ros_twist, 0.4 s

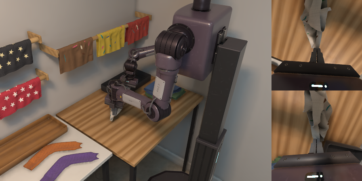R 494 -110 879, 6 11 -99, 97 24 9, 1. L 441 100 878, 10 -7 -99, -97 -22 -8, 2. Base. Camera -287 1061 1822, 44 -72 -54, -84 -53 3

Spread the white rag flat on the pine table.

right_twist: {linear: {x: 0.010, y: 0.009, z: 0.124}, angular: {x: 0.03, y: -0.20, z: -0.12}}
right_gripper: {position: 0.000}
left_twist: {linear: {x: 0.034, y: 0.013, z: 0.124}, angular: {x: 0.05, y: -0.19, z: -0.09}}
left_gripper: {position: 0.000}
cmd_vel: {linear: {x: 0.000, y: 0.000}, angular: {z: 0.000}}
